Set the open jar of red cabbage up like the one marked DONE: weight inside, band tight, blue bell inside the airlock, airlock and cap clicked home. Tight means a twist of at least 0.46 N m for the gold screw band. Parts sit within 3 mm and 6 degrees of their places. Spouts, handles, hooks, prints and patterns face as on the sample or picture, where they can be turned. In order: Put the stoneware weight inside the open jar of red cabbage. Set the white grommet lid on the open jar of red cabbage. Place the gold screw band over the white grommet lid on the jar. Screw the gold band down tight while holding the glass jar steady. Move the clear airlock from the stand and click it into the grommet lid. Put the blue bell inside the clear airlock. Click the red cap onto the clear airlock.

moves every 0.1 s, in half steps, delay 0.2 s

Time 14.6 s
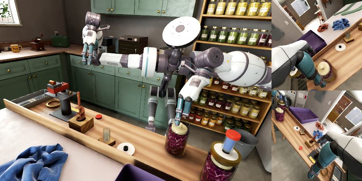C525 R436554469500600500493500400119t521486652i530630654m506630655e414575576 L556583373499600499556502583083t521514652i521376654m509446593e683554417

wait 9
L482490498500508500500t500493501i500502500
L459482496500516500500t500490501i500505500
L433486495500526500500t500488501i500507500
L415498493500532500500t500489501i500506499
L409506492500536500500t500489500e431506473
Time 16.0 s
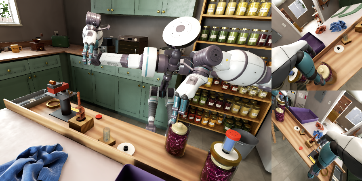C525 R436554469499600500493500400119t521486652i530630654m506630655e414575576 L551580373499600499563502578071t521506653i522383656m509446593e679553415

L413508493500536500500t500489500i500505499
L419508495498538502500t500490499i500507500
L421512494498538502500t501490493i500510496
L423516494500536502500t502489486i501511491
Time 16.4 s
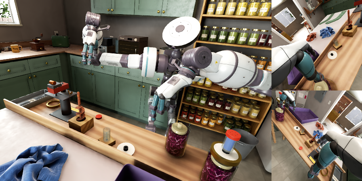C525 R436554469499600500493500400119t521486652i530630654m506630655e414575576 L532581371500600499581501559054t521492653i522389655m509446593e665555410

L425522494500536502500t502490483i501510486e432524485
L427528494500536502500i502508484e430526487
L431536495498538502500t500494493i502508489e430532489
L435548497498538502500t500493497i502509495e429540492
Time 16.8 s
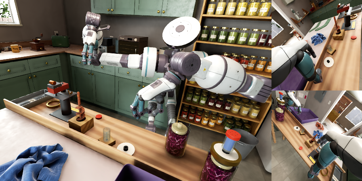C525 R436554469499600500493500400119t521486652i530630654m506630655e414575576 L516585370499600500594501535033t524478638i523404643m509446593e650560406

L441556496500536500500t500496498i500504499e431544495
L451568495500536500500i500504500e439548498
L463578496500536502500i500503500e452554501
L478578498500532502500t500498500
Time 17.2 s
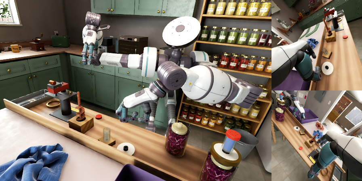C525 R436554469499600500493500400119t521486652i530630654m506630655e414575576 L503595369499600500600501508023t524472633i525413635m509446593e635567404

L488570499498526500500t500499500i500501500
L494556501498516500500t501496499i501504498m500500499
L498540500500508500500t500499500i500500499m500499500
L500522500500504500500i500501500
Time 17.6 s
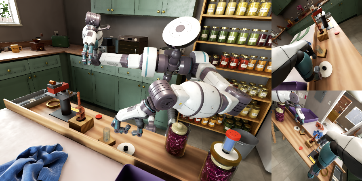C525 R436554468500600500493500400119t521486652i530630654m506630655e414575576 L498611369498600500599502487020t524471633i525415635m509446593e626578404

Lt500499501i500498501m500500501
Li500499501
hold
hold
Le502490498
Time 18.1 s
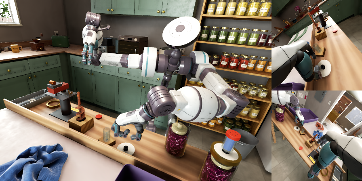C525 R436554469500600500493500400119t521486652i530630654m506630655e414575576 L498615369498600500599502484018t524469634i526416635m509446593e625582405

Le508464495
L500500502e509440493
Le512426495
Le510424497
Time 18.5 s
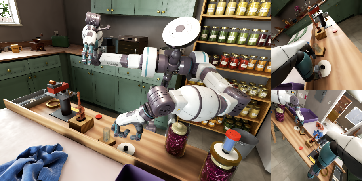C525 R436554468500600500493500400119t521486652i530630654m506630655e414575576 L498615369498600500599502484018t524469634i526416635m509446593e626579404

Le504424500
L500502500e500430502
Le494426505
Le493430507
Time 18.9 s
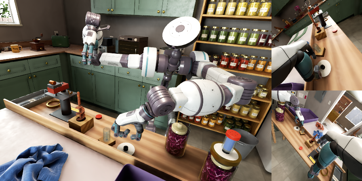C525 R436554469500600500493500400119t521486652i530630654m506630655e414575576 L498615369498600500599501484018t524469634i526416635m509446593e628563404

Le489430509
Le487438509
Le481438512
Le481446512
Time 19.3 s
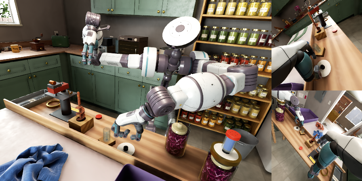C525 R436554469500600500493500400119t521486652i530630654m506630655e414575576 L498615369498600500599502484018t524469634i526416635m509446593e626548405

Le487462509
L502500500
hold
hold
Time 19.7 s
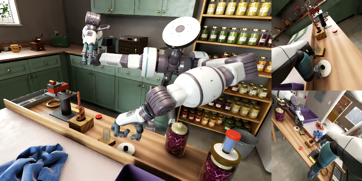C525 R436554469500600500493500400119t521486652i530630654m506630655e414575576 L498615369498600500599502484018t524469634i526416635m509446593e623537408

hold
L498518500e499520494
L500536500e501542488
L500550500
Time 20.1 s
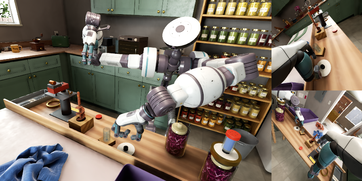C525 R436554469500600500493500400119t521486652i530630654m506630655e414575576 L498615369498600500599502484018t524469634i526416635m509446593e623537408

L502552498
L500548500500500500500
L500544500
L500536502e498516498
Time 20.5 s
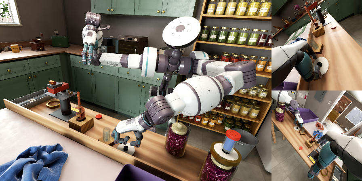C525 R436554468500600500493500400119t521486652i530630654m506630655e414575576 L498625368498600500599502484018t524469634i526416635m509446593e624545406

L500526500
hold
L500504500
hold
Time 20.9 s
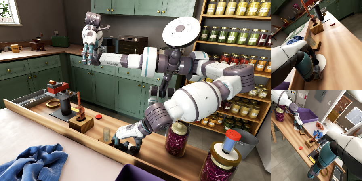C525 R436554469500600500493500400119t521486652i530630654m506630655e414575576 L498632369498600500599502484018t524469634i526416635m509446593e623549405

hold
Lt500498500i500502500
Lt500495500i500505500
hold
Li501505500
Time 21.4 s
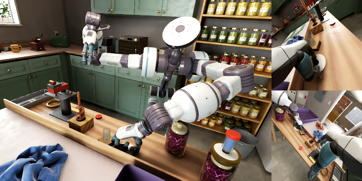C525 R436554469500600500493500400119t521486652i530630654m506630655e414575576 L498632369498600500599502484016t524468634i526417635m509446593e623550405

Lt500498500i501505500
Li501505500
L500502500t500498500i500505500
L500504500t500500499i500501499m500500499
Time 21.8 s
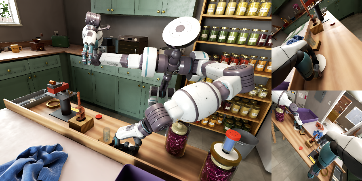C525 R436554469500600500493500400119t521486652i530630654m506630655e414575576 L498632369498600500599502484009t524463634i527423636m509446593e623550405

L500508500t501496497i501504497m500500496
L500510500t501492496i501507496
Lm500500496
Lt501491497i501508497m500500496
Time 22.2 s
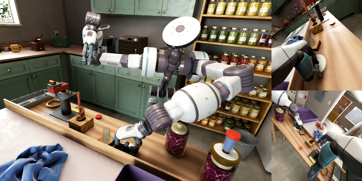C525 R436554469500600500493500400119t521486652i530630654m506630655e414575576 L498633369498600500599502484007t524463632i527425634m509446591e623550405

Lm500500496
L500508500m500500496
Lm500500496
hold
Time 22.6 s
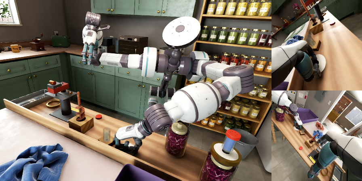C525 R436554469500600500493500400119t521486652i530630654m506630655e414575576 L498633369498600500599502484006t524462632i527426634m509446586e623550405

Li501508498m500500496
hold
hold
R475506495t500503501i500497501m500497500 L502486500500496500500t502492498m500499498
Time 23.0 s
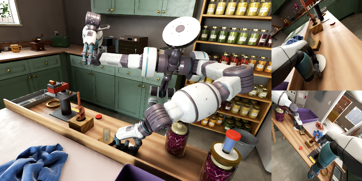C525 R436554469500600500493500400119t521486652i530630654m506630655e414575576 L498633369498600500599502484006t524462632i527426634m509446581e623551405

R447512490t500506501i500493501m500493500 L504460500500492500500
R418518489500498500500t500510501i500490501m500490500 L510426499500482502500e523432512
R402522488t500505501i500497500m500497500 L518406502500474502500e532406519
R394524487498498500500t500517503i500490502m500494501 L532402503500468502500e549406523
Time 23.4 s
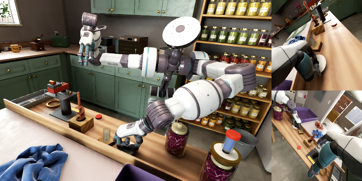C525 R429556467500600501494501400113t521491653i530624655m506625654e414576577 L499628369498600500599502488007t524462633i527426635m509445579e625548405

R392526485t500501500i500499500m500498500 L545410503500466504500e561416526
R391528481500498502500t500509501i500494501m500496500 L553422502500464504500e573432526
R391526479500498502500t501519501i500488501m500493500 L557426502500464504500
R393532481498498502500t500496499i500502499m500500499 L561434504500464504500
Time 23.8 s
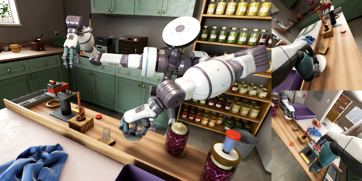C525 R406561465501600500495500400096t522501655i530617656m506619655e415576579 L506608369495600499599505512007t524462633i527426635m509445579e634529410

R396544485498496502500t500501500i500500499m500498500e497496492 L563438505500464502500e555418546
R406558488t499485498i500509498m500504500e500496498 L567442505498464502500e561436544
R418572487500498502500e500502502 L571448504498464502500e565450541
R438588486500498502500e505508510 L575450504498464502500e573466539
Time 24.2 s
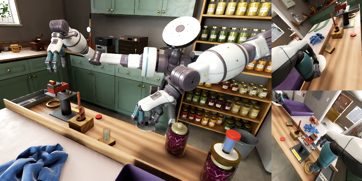C525 R384569461501600500498500400090t522505655i530614655m506617654e414576576 L519594370493600497592508537007t524462633i527426635m509445579e647512418

R455600491i500502500e508510517 L575454506500464502500e580490530
R473608495498498502500e513514525 L579456506498464502500e587510523
R486610498e513516529 L583458505498464502500e592528518
R496612498498498502500e515516529 L589472505498466502500e596552512
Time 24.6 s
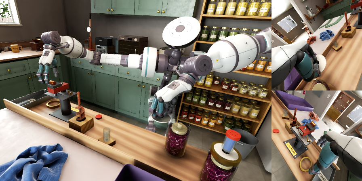C525 R372588459501600501499501400102t521497654i530619655m506619655e414577577 L534584371491599494579511560007t524462633i527426635m509445579e663505426

R500608500500498500500e512516523 L587490505498468500500e589570505
R502596500500498500500e510514519 L567518503498474500500e566580493
R502582498e507512513 L538540502500480500500e536578482
R500564498e505508510 L516546502502488498500e514554482
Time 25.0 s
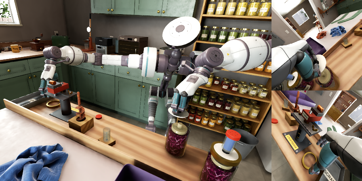C525 R371611459501600501501501400102t521497654i530619655m506619655e417580582 L552579372491599489562514577007t524462633i527426635m509445579e682514429

R498546500e505508508 L504536500500494498500
R500524502e502504504 L498518502
R500506500498498500500e500500500 L498506502
hold
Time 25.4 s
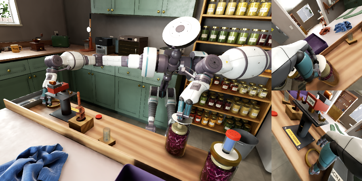C525 R371623459500600501501501400102t521497654i530619655m506619655e418582584 L556587372492599488556514582007t524462633i527426635m509445579e688526427

R500500500500500500500
hold
L500500500
hold
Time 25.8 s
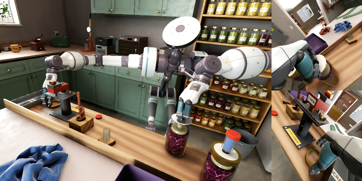C525 R371623459500600500501500400102t521497654i530619655m506619655e418582585 L556588372492599488556514582007t524462633i527426635m509445579e687526426

hold
L502504498
L502510498
L500512498
L500512500
L505506506
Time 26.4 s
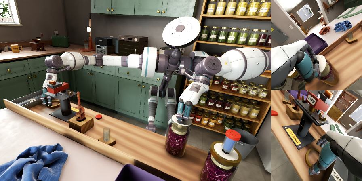C525 R371623459500600500501500400102t521497654i530619655m506619655e418582585 L556589372493599488556514582007t524462633i527426635m509445579e687527426

L507504509
L505502508506498497500
L502504502510498495500
L498506496511500493500i502508495
